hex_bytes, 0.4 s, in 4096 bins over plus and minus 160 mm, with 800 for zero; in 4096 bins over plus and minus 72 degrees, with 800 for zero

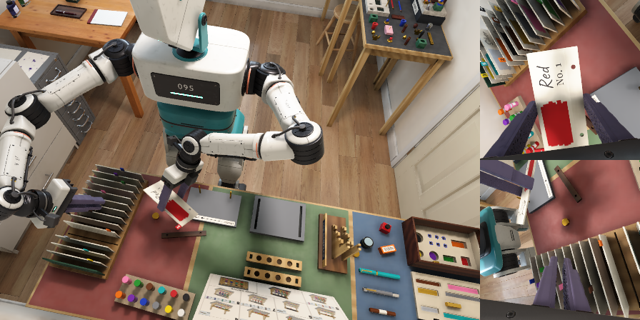R -395 842 347, 42 83 36, -52 55 -65, 10. L -179 879 378, -35 89 -30, 55 45 70, 79. Base. Camera 1032, 5 85 53, 100 -5 0

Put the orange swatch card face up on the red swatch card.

601B0A80E61A732650EB75E4BD578F668749614760800800800
